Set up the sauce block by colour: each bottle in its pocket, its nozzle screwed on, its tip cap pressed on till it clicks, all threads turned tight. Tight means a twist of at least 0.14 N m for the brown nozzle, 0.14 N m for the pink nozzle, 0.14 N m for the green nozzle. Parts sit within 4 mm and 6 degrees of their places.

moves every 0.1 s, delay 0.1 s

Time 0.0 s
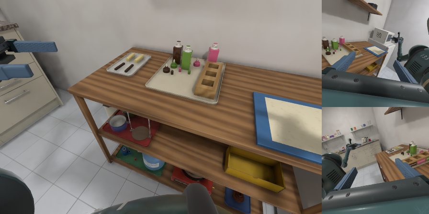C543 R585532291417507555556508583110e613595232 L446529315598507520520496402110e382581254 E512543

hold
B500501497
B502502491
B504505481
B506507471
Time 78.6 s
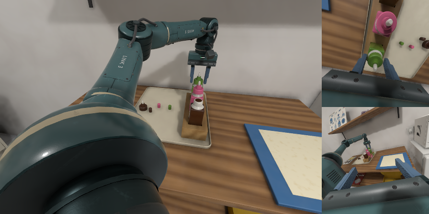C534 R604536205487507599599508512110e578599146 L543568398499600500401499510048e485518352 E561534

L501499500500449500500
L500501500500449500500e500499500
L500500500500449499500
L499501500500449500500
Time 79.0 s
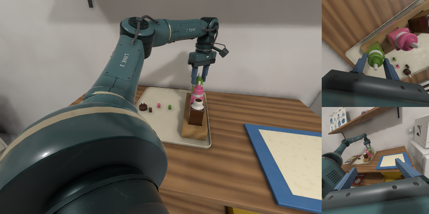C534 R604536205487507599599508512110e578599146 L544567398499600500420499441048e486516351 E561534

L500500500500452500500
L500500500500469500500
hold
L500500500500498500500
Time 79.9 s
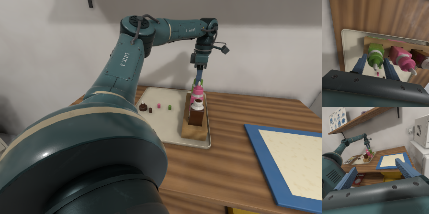C534 R604536205487507599599508512110e578599146 L544568398500600499472499404044e486515351 E561534

hold
L500500500500504500500
L500500500500522500500
L500501500500542500500
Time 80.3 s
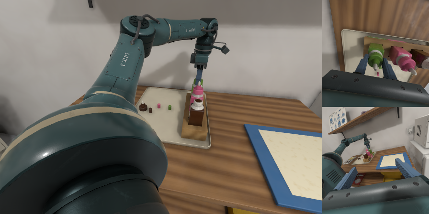C534 R604536205487507599599508512110e578599146 L544568398500600499470499405039e486515351 E561534

L500501500500552500500e498506502
L500501500500553500500
L500502500500554500500
L500502500500553500500
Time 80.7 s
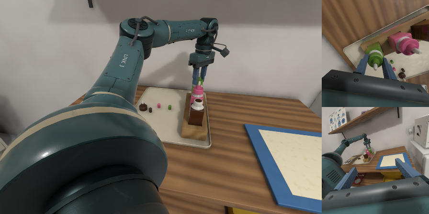C534 R604536205487507599599508512110e578599146 L544568398499600500417499444039e485517352 E561534

L500502500500546500500
L500501500500537500500
L500501501500529500500
L501501501500522500500
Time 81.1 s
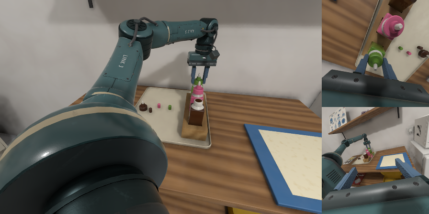C534 R604536205487507599599508512110e578599146 L544568398499600500400499506039e485517352 E561534

L501501500500515500500e500504502
L500501499500510500500
L500501499500506500500
hold
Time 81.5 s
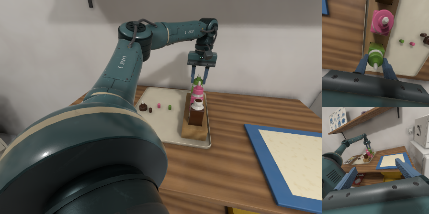C534 R604536205487507599599508512110e578599146 L544568398500600501404500528039e484518352 E561534

hold
L501501500499508501500
L500501500499514501500
L500501500500512500500
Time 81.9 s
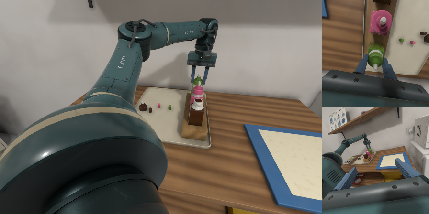C534 R604536205487507599599508512110e578599146 L544568398500600500405499532039e485518352 E561534

L501501500501506500505
L501501500500502500500
hold
hold
hold
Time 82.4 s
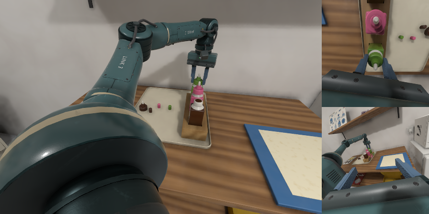C534 R604536205487507599599508512110e578599146 L544568398499600500409499542039e485518352 E561534

L500501500500501500512
hold
hold
hold
L500494500
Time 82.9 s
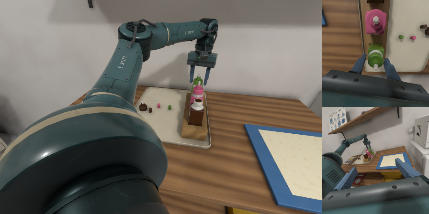C534 R604536205487507599599508512110e578599146 L544568398499600501409499542051e484518352 E561534

L500485500500499500500
L497472500500496500500
L491460499500491500500
L481457499500481500500
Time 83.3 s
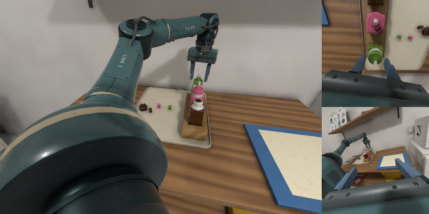C534 R604536205487507599599508512110e578599146 L543562398499600500408499540051e485516351 E561534

L468463498500468500500
L459475497500459500500e465498499
L455488496500455500500
L455497497500454500500
